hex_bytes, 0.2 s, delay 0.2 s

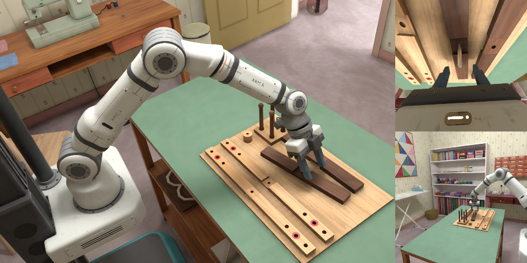R 234 809 708, 28 91 -31, 74 0 67, 56. Base. Camera 873, -9 65 75, 99 14 0

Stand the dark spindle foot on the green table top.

8318048708008008007D5800800800
